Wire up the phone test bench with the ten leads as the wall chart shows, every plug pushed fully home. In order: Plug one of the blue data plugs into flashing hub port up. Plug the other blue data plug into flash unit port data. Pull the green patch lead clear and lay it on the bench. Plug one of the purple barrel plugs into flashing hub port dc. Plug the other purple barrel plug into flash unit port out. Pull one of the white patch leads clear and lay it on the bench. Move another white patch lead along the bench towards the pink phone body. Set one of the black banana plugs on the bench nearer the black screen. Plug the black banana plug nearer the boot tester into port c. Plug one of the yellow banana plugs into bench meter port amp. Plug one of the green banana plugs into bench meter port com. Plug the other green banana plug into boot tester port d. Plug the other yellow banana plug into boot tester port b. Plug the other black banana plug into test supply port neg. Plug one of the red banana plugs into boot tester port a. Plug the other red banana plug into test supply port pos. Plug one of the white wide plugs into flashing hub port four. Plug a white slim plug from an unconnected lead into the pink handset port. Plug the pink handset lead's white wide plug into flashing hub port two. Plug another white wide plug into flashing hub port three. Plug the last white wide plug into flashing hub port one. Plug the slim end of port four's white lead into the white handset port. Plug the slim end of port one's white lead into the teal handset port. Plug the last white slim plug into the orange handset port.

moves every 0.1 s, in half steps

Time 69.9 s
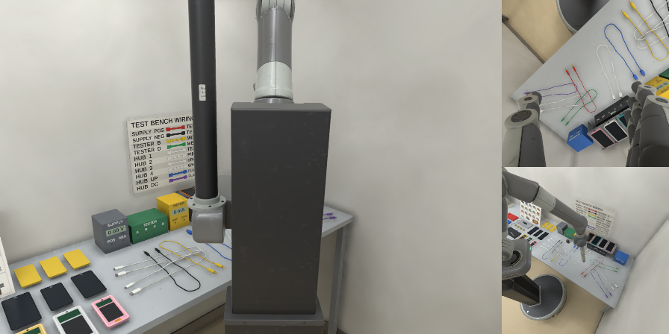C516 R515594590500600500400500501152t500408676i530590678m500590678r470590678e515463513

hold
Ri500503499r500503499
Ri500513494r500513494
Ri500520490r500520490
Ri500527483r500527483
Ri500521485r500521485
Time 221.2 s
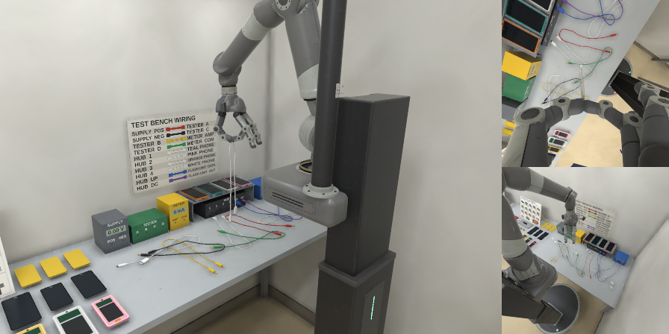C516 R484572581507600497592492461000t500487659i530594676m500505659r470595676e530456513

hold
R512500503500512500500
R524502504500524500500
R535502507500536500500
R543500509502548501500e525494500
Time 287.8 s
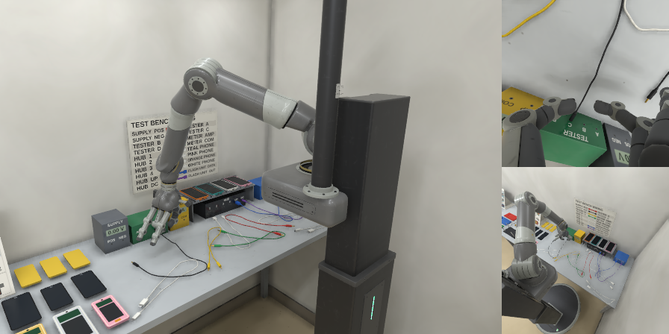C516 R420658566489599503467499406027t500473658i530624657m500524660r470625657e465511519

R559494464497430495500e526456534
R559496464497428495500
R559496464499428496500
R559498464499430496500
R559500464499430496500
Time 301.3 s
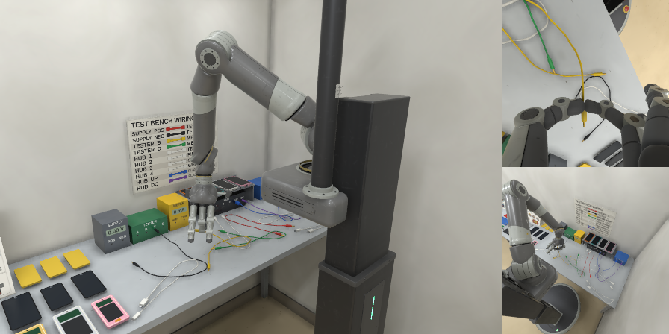C516 R457649543497598478498478402000t500487658i530608669m500507661r470609669e474494515

R463536579495550503500r500503498
R459516586497548505500
R459512588497548505500t500504498
R459518586497548503500i500499501m500493496r500499500
R458532582497546503500t500505497i500498501m500492495r500498501
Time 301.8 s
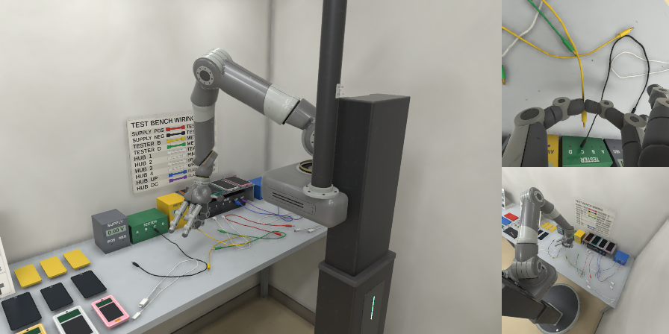C516 R446656566484596478454473415000t500487658i530611667m500507661r470611667e471505532

R459542578498544506500i500497502m500491495r500497502
R459544572499534504500t500506497i500496502m500490494r500496503
R455538563499522502500i500496503r500496503
R461528546501510502500t500507496i500495503m500489493r500495503
R474516530i500495503m500488493r500495502
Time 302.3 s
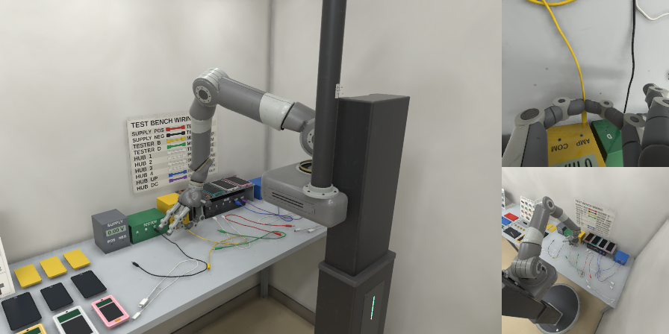C516 R435666584477596482433471431000t500487658i530606670m500507661r470606671e468520544

R486506515t500508496i500495503m500487492r500496502
Ri500495503m500488492r500495502
Rt500505497i500494503m500491495r500494503
Rt500504498m500493496r500494503
R500500500i500497501m500492495
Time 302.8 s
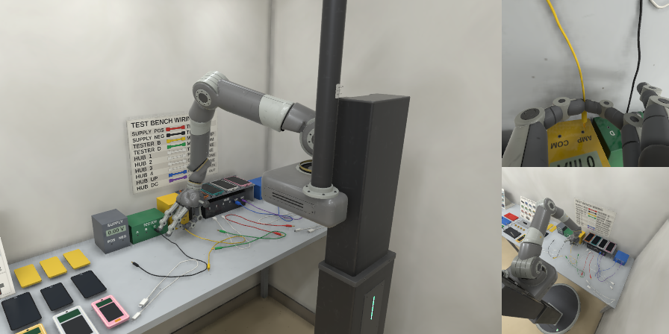C516 R432668587476596483434471431000t500487658i530598675m500507661r470598674e468521545

R496500507i500497501
R491500512t500505497
R490500514
R493502511
R494504507
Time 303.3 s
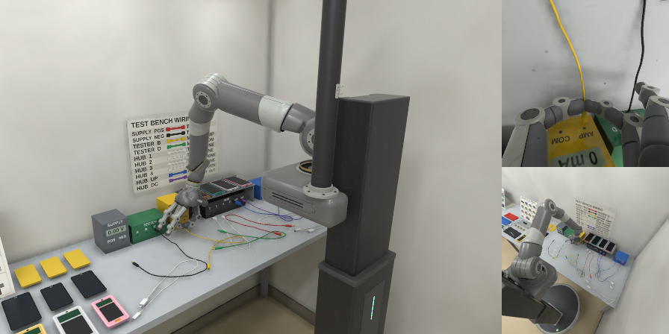C516 R430668589477596483434471431000t500487658i530595676m500507661r470595676e468523546

R495506505
R495504505
R497504505m500491495
R497502503t500506497m500490494
R497500503t500507496m500489493
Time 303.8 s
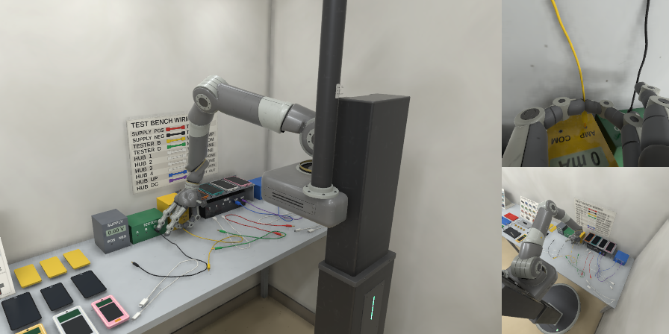C516 R429669590476596482434471431000t500487658i530595676m500507661r470596675e468525546

R493494502i500501500m500488493
R491488502i500502499m500487492r500501500
R491486502t500508495i500502499
R493488502t500509495i500502499m500486491
R493490504t500509494m500485490
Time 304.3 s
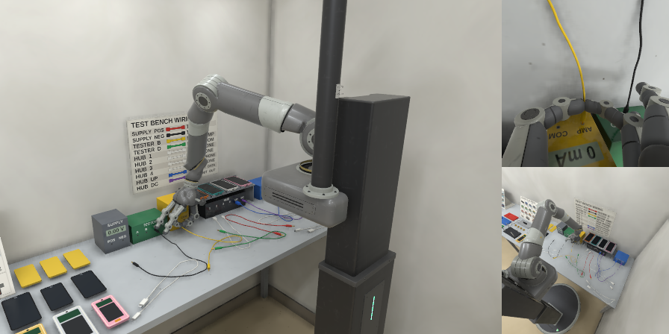C516 R428667590477596482434471431000t500487659i530597675m500507661r470597675e468524546

R495494505t500510494i500499500m500484490r500499500
hold
hold
Ri500499501r500499501
R494496507503500503500
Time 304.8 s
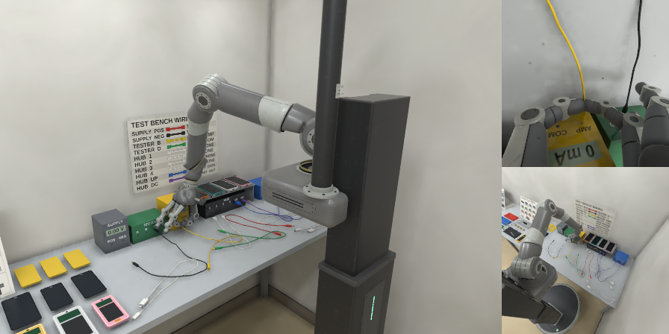C516 R428667590477596482434471431000t500487659i530596675m500506661r470596676e468524545

R489498510505496505500
R486498515506492508500
R486498515506490508500
R483494516506494508500
R478492521
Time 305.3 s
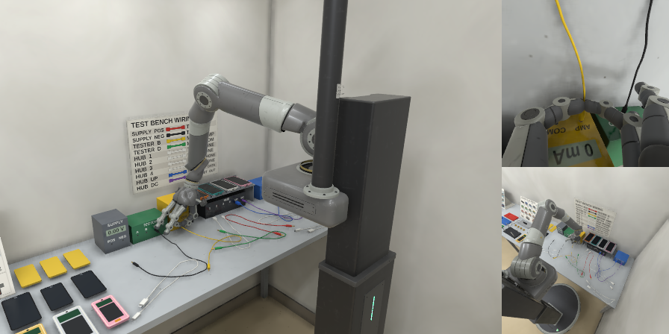C516 R427667591474595484439471426000t500487659i530595676m500506661r470595676e468523547

R473492524
R474492522
R476494523
R476494523
hold
hold
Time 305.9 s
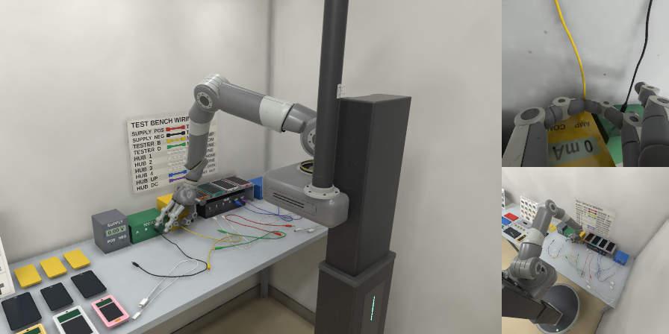C516 R426667592473595484439471426000t500487659i530595676m500507661r470595676e468524547

R487494509t500509494i500503499m500487491r500502498
R496494499t500500496i500514492m500499495r500514492
R499496498t500490499i500517490m500513498r500520488
Rt500487499i500516490m500518500r500521486
R501496498500498500500t500487500i500516489r500518487
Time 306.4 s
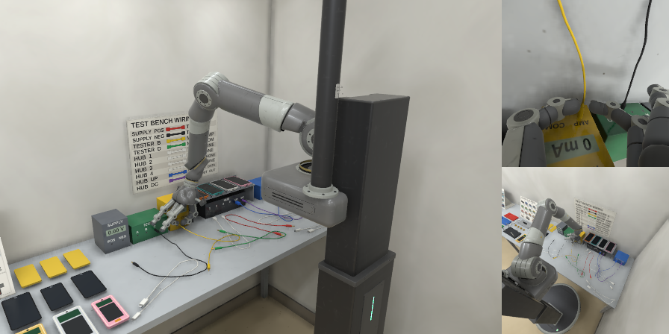C516 R426666591472595485439471426019t500477658i530613666m500519660r470616663e468522546

R505496497t500492500i500512491r500510492
R512488493t500497500i500509493r500505496
R521478489500498500500
R536470480501488496500t500501500
R549468471503476495500
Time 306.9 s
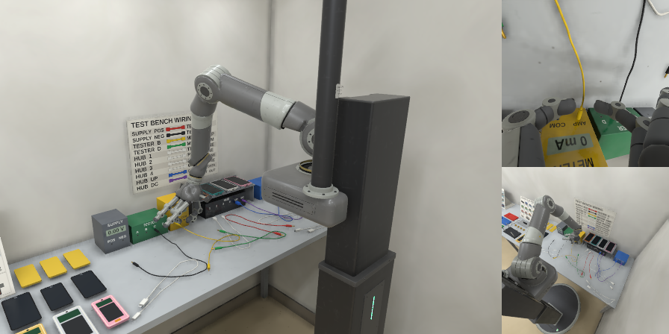C516 R431662588474595485442472423028t500473658i530625657m500524660r470625657e470516544

R560474462504464493500
R567482455507454489500
R570490454509448488500
R570496452509446490500
R570498452509448490500
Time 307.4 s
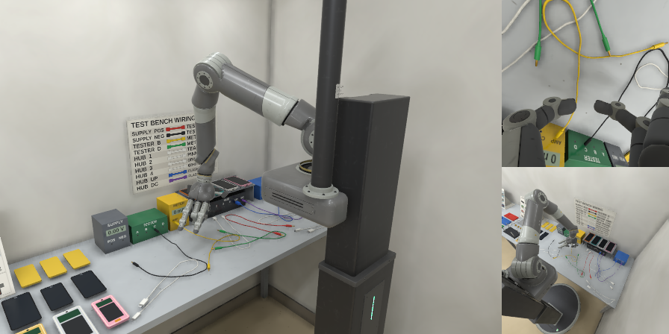C516 R451657575490598484484482403027t500473658i530625657m500524660r470625657e471507535

R570502452511448490500e495482449
R569508450512448493500e496486453
R568514452512450495500e497486462
R562518458512454495500e499492473
R553520464509462496500e500496485
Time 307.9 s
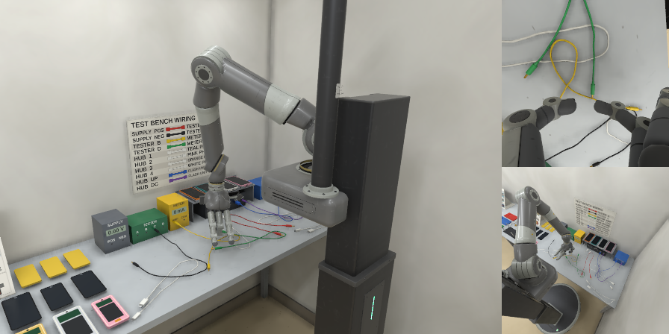C516 R468660564500600492526492404027t500473658i530625657m500524660r470625657e470503525

R540520473505476497500
R527516482502488499500
R515510491
hold
hold
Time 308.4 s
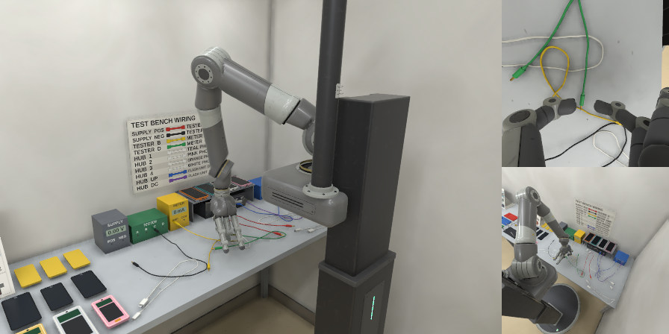C516 R475663559502600495537495407027t500473658i530625657m500524660r470625657e470503525

hold
R500512500500498500500t500504500m500495500
R502526501t500501500i500499501m500497499r500499501
R501538502500498500500t500503499i500497503m500495498r500496504
R501544502500498500500t500499500i500499500m500499500r500500499
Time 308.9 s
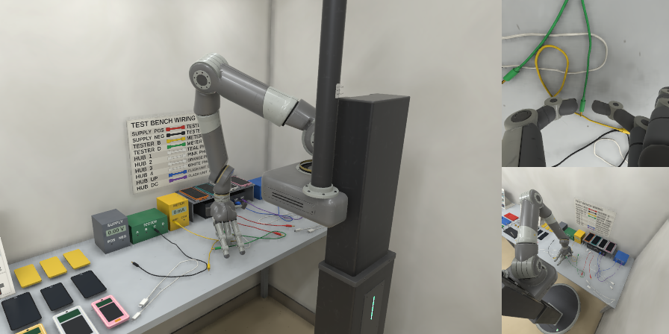C516 R475670559502600495539495408021t500476657i530623658m500520659r470623659e468507528

R502540501t500501499i500499500m500497499r500500499
R500528500t500502501i500502498m500500501r500503497
R500514500t500501500i500502499m500499500r500504496
Rt500503499i500497503m500496499r500502498
Rt500504499i500493506m500492497r500497502
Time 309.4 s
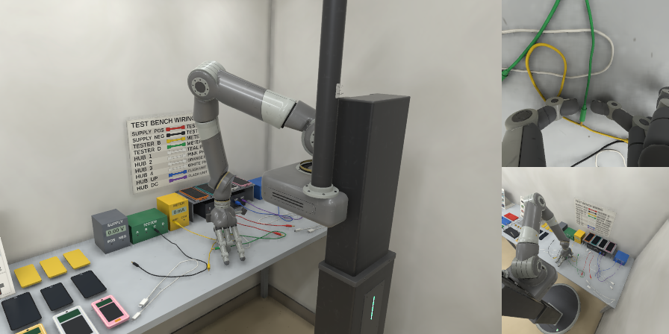C516 R475675560502600495539495408016t500478657i530622659m500517659r470618662e467513531

Rt500501501i500501499m500501501r500505496
Rr500505495
Rt500503501m500498502r500509492
R500502500t500504501
Rt500505501m500495500
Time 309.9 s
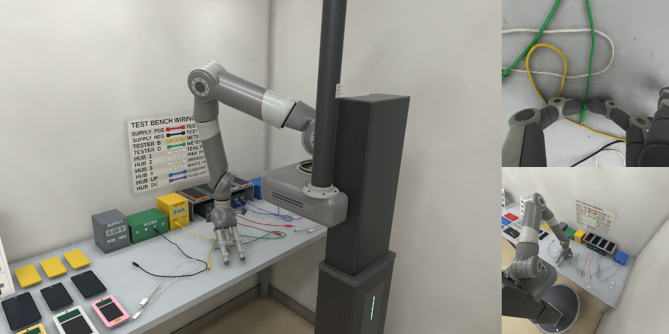C516 R475675560502600495539495408010t500481657i530624657m500515660r470620661e467513531

Rt500504501m500495500
Rt500504501m500495500
R501502498t500503500m500495500
Rt500504500m500495500
Rt500501500m500499500
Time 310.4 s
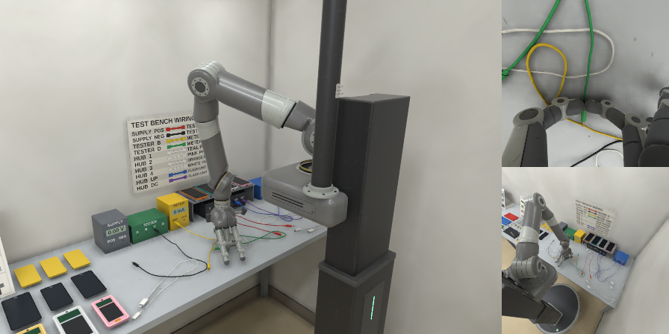C516 R475675560502600495539495408000t500486658i530624657m500508661r470621660e467513531

Rt500501499i500499501m500497498r500503497
Rt500503498i500494505m500494496r500500499
Ri500493506m500494497r500498502
Ri500492506r500498502
Ri500492506r500499501
